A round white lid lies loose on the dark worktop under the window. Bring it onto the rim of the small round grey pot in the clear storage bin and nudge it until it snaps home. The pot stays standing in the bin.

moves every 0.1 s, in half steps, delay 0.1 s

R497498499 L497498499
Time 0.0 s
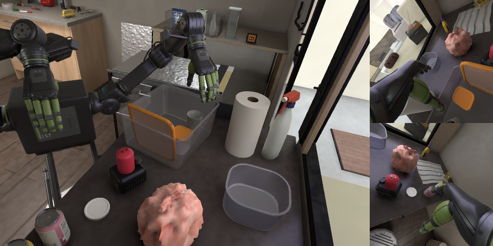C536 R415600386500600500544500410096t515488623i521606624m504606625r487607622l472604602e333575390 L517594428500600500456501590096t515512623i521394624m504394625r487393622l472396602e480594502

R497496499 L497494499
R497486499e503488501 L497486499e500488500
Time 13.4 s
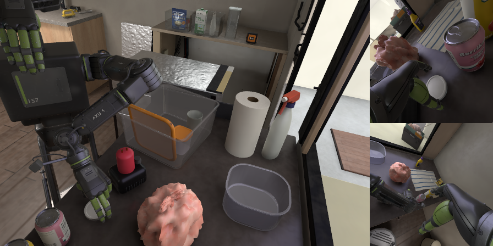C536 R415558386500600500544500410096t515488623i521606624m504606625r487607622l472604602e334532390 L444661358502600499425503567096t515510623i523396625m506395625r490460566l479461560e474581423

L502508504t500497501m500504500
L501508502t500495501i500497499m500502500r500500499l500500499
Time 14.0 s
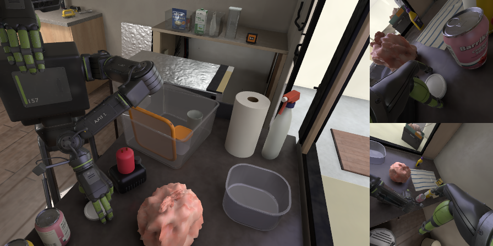C536 R415558386500600500544500410096t515488623i521606624m504606625r487607622l472604602e334532391 L445665358502600498426503567090t515505625i523402627m506399625r490460566l479461559e475583422

L499510503500500500500t500496501i500496499m500502500r500499500l501500500
L499498503t501491501i500497499m500503500r500499498l500500498
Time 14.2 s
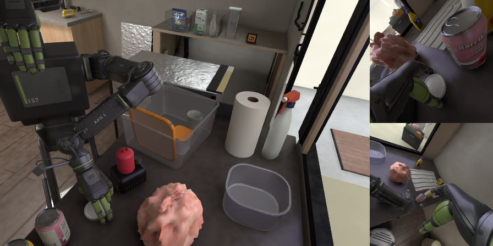C536 R415558386500600500544500410096t515488623i521606624m504606625r487607622l472604602e334532391 L445665358502600498426503567088t515505625i523404627m506401625r490460566l479461559e475583422

Lt501487502i500499500m500505501r500500497l501500497
Li500502500m500504500r500500497
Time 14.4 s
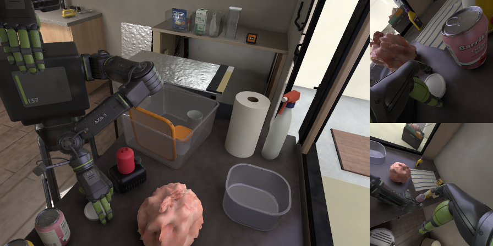C536 R415558386500600500544500410096t515488623i521606624m504606625r487607622l472604602e334532390 L445665358502600499426502567087t515503625i523401626m506402625r490459565l479461559e475583422

Li500503501r500500497l501499497
Lm500501500r500500497l500500498
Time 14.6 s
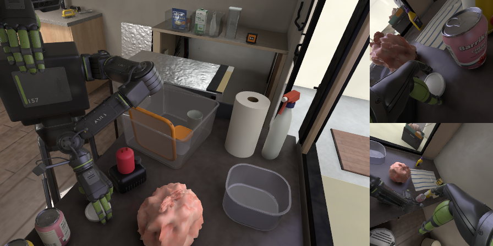C536 R415558386500600500544500410096t515488623i521606624m504606625r487607622l472604602e334532390 L445665358502600499426502567079t515498626i523403627m506406626r491460563l479461557e475583422

Li500502500r499500497l500500498
Lt500497498i500505498m500505500r499500505l500501505
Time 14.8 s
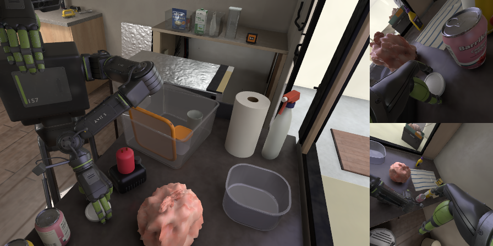C536 R415558386500600500544500410096t515488623i521606624m504606625r487607622l472604602e334532390 L445665358502600499426502567078t515497626i523404627m506406625r491460561l479461555e475583422

Ll500500505
Lt500505499i501505499m500499500r500500505
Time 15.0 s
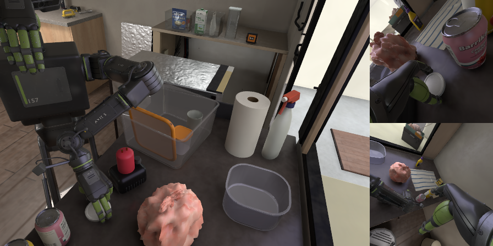C536 R415558386500600500544500410096t515488623i521606624m504606625r487607622l472604602e334532390 L445665358502600499426502567076t515497626i523407627m506407626r490460561l479461556e475583422

Lt500501500i500495500m500501500r500500501
Lt500496501i500497501m500503500r500500498l500500498
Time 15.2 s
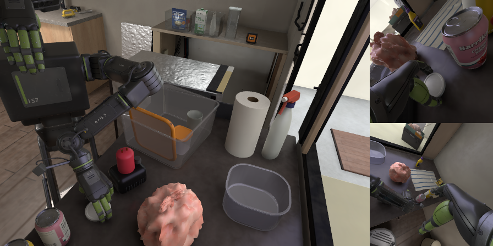C536 R415558386500600500544500410096t515488623i521606624m504606625r487607622l472604602e334532390 L445665358502600498426503567076t515499625i524409626m506407626r490460566l479461559e475583422

Lt500488500i500503500m500509499r500500497
Lr500500497l501500497
